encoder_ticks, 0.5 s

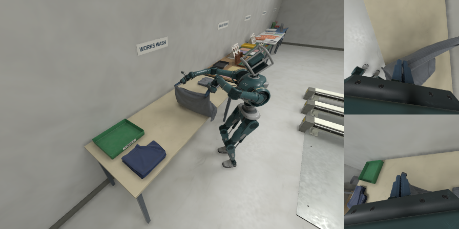R joints 93 31 -92 61 -123 43 -112, 769 -232 328, 83 3 -55, -20 -92 -34, 2. L joints 112 23 -96 108 -95 79 -67, 462 15 334, 42 -9 -90, 39 -88 27, 4. Torso joints 452. Base. Camera 793 1305 1110, 2 -78 -62, -100 -1 -2
3101,2400,1005,2742,649,2539,771,2,3322,2307,955,3279,972,2944,1291,4,452,0,0,2048

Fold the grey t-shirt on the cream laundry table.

3105,2399,1008,2741,653,2544,766,1,3326,2306,963,3276,979,2950,1287,6,397,0,0,2048
